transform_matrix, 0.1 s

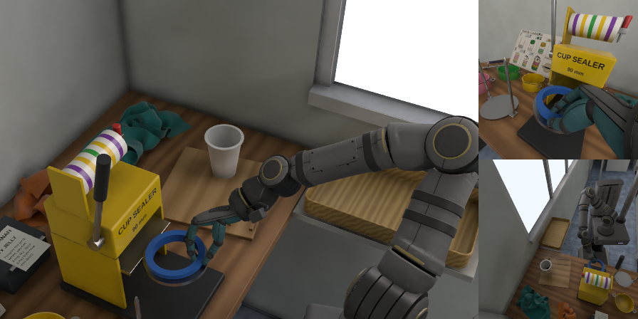R 381 -124 151, 12 56 -82, 99 -16 3, 8, tips 13 30 105, 18 49 106, 4 50 105. Base. Camera 186 591 1063, 13 -73 -67, -98 -19 2
matrix: 0.110 0.987 0.117 0.381 0.811 -0.157 0.564 -0.124 0.575 0.033 -0.817 0.151; gripper: 0.008; thumb: 0.013 0.030 0.105; index: 0.018 0.049 0.106; middle: 0.004 0.050 0.105
base: 0.000 0.000 0.000

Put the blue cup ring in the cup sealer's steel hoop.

matrix: 0.110 0.987 0.117 0.381 0.811 -0.157 0.564 -0.124 0.575 0.033 -0.818 0.149; gripper: 0.000; thumb: 0.014 0.043 0.100; index: 0.017 0.040 0.102; middle: 0.004 0.046 0.103
